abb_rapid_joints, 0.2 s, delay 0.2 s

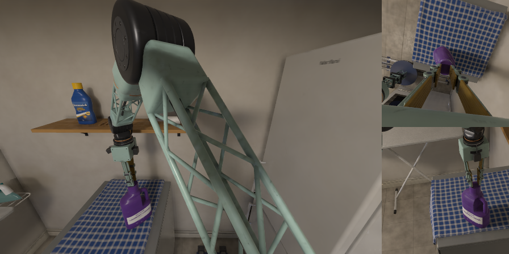R joints -41 37 90 0 53 126, 651 547 319, 0 0 -100, 99 10 0, 30. Torso joints 229. Camera 73 210 850, 94 0 -34, 0 -100 0
MoveAbsJ [-41.4,36.6,90.1,-0.2,53.3,125.7], vmax, fine, tool0;
g_MoveTo 30.3;
Set_torso [229.1];

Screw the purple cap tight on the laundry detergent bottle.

MoveAbsJ [-41.4,37.2,90.6,-0.2,52.2,125.7], vmax, fine, tool0;
